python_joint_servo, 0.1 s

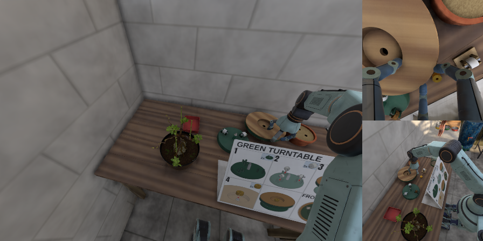R joints 16 39 72 3 59 139, 564 -164 64, 0 0 -100, -92 -40 0, 64, tips 0 -55 146, 27 18 144, -28 18 144. Torso joints 198. Base. Camera 53 230 644, 64 17 -75, 26 -96 0
arm.servo_j([0.277, 0.676, 1.257, 0.060, 1.031, 2.424])
arm.gripper.move(0.064)
arm.move_thumb(0.000, -0.055, 0.146)
arm.move_index(0.027, 0.018, 0.144)
arm.move_middle(-0.028, 0.018, 0.144)
torso.move(0.198)
base.move(0.000, 0.000, 0.000)

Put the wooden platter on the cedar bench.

arm.servo_j([0.280, 0.693, 1.289, 0.074, 0.969, 2.410])
arm.gripper.move(0.049)
arm.move_thumb(0.000, -0.014, 0.136)
arm.move_index(0.019, -0.008, 0.137)
arm.move_middle(-0.019, -0.008, 0.136)
